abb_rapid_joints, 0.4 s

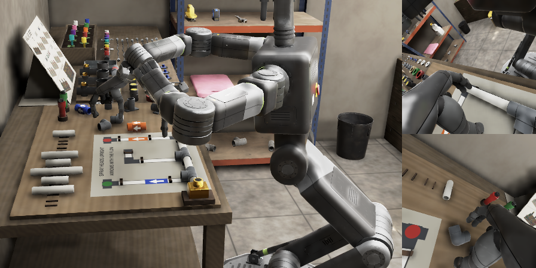R joints 99 -2 -91 69 60 -73 69, 582 126 925, -1 2 -100, 99 14 -1, 70, tips 15 4 124, 24 89 125, 6 90 125, -10 40 66, -22 39 60. L joints 97 72 -85 124 123 -71 -53, 327 207 939, 0 0 -100, 20 98 0, 69, tips 15 -5 124, 24 -89 126, 6 -89 125, -10 -40 66, -21 -39 60. Torso joints 227. Base. Camera -189 1686 1571, 25 -89 -38, -96 -28 2
T_ROB_R: MoveAbsJ [99.4,-2.2,-91.3,69.3,60.5,-73.4,68.9], vmax, fine, tool0;
T_ROB_R: g_MoveTo 70.4;
T_ROB_R: Set_thumb [14.9,4.1,124.4];
T_ROB_R: Set_index [24.1,89.4,125.0];
T_ROB_R: Set_middle [5.9,89.5,125.5];
T_ROB_R: Set_ring [-9.9,40.4,65.9];
T_ROB_R: Set_little [-21.5,39.4,59.9];
T_ROB_L: MoveAbsJ [97.3,72.1,-84.6,124.1,122.5,-71.4,-52.8], vmax, fine, tool0;
T_ROB_L: g_MoveTo 68.7;
T_ROB_L: Set_thumb [15.0,-5.0,124.3];
T_ROB_L: Set_index [23.8,-88.8,125.6];
T_ROB_L: Set_middle [6.0,-88.6,125.3];
T_ROB_L: Set_ring [-9.8,-40.0,66.2];
T_ROB_L: Set_little [-21.0,-38.9,59.7];
Set_torso [226.6];
Set_base [0.0,0.0,0.0];

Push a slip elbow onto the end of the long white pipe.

T_ROB_R: MoveAbsJ [98.8,-5.4,-91.9,64.2,59.7,-72.9,68.0], vmax, fine, tool0;
T_ROB_R: g_MoveTo 70.5;
T_ROB_R: Set_index [24.0,89.6,125.0];
T_ROB_R: Set_middle [5.9,89.7,125.5];
T_ROB_R: Set_ring [-9.9,40.5,66.1];
T_ROB_R: Set_little [-21.3,39.5,60.0];
T_ROB_L: MoveAbsJ [97.3,72.0,-84.7,124.1,122.5,-71.4,-52.7], vmax, fine, tool0;
T_ROB_L: Set_thumb [15.0,-5.2,124.3];
T_ROB_L: Set_index [23.8,-89.0,125.6];
T_ROB_L: Set_middle [6.0,-88.8,125.3];
T_ROB_L: Set_ring [-9.8,-40.0,65.9];
T_ROB_L: Set_little [-20.7,-38.8,59.7];
Set_base [-0.1,0.0,0.0];
